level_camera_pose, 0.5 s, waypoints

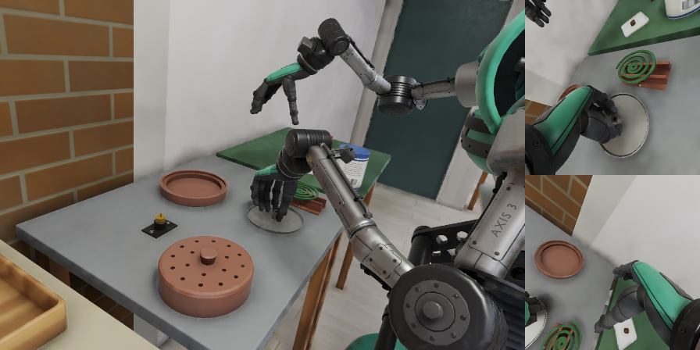R 55 172 824, 0 100 0, -86 0 51, 96, tips 15 -12 123, 21 106 124, 4 106 125, -13 107 122, -28 104 102. L 84 352 660, 0 100 0, 34 0 -94, 25, tips 15 -27 125, 21 -66 125, 4 -69 125, -12 -67 122, -27 -69 109. Camera 372, 6 38 92, 99 -15 0
R514543456500600500414500551096t500500500i500500500m500500500r500500500l500500500 L521588415500600500534500406025t500500500i500500500m500500500r500500500l500500500

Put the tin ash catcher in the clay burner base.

L521588415500600500534500406009t500493500i500508500m500508501r500510500l500510500
